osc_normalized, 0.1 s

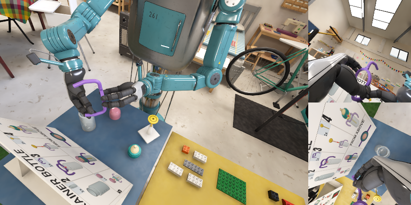R 592 2 241, 30 91 -29, -5 -29 -96, 5, tips 15 35 124, 21 57 126, 4 53 125. L 559 37 306, 75 -66 -7, -61 -64 -46, 56, tips 15 -12 125, 21 -82 125, 4 -83 125. Base. Camera 795 245 613, -69 -18 -71, -43 88 19

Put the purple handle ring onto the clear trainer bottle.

[0.000, 0.000, 0.000, 0.000, 0.000, 0.000, 0.82, -0.002, -0.012, 0.002, 0.001, 0.011, 0.002, 0.000, 0.007, 0.000, 0.000, 0.000, 0.000, 0.000, 0.000, 0.000, 0.14, 0.000, 0.000, 0.000, 0.000, 0.000, 0.000, 0.000, 0.000, 0.000, 0.000, 0.000, 0.000]
